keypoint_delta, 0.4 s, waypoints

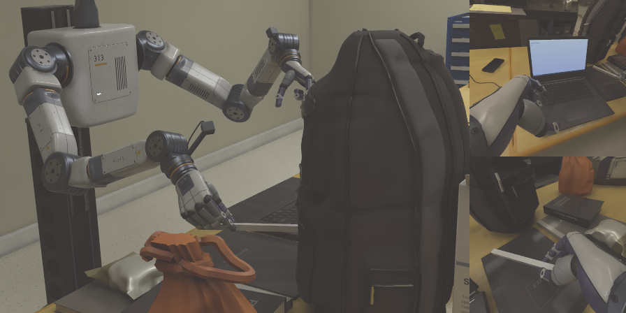R -26 506 1332, 66 75 -4, -7 1 -100, 3, tips 15 31 124, 17 54 125, 6 45 63, -10 42 56, -22 41 51. L 140 358 1834, -37 76 -54, -82 0 57, 39, tips 16 -9 125, 15 -84 125, 6 -44 74, -10 -41 66, -21 -40 60. Base. Camera 1343, -1 26 96, 100 3 0

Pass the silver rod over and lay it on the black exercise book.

R513521494500500494500499503t501510497i501491496m500499501r500500500l501499500 L499500500504500498497500503t500500499i501499500m500500500r500500500l500500500 B500499500
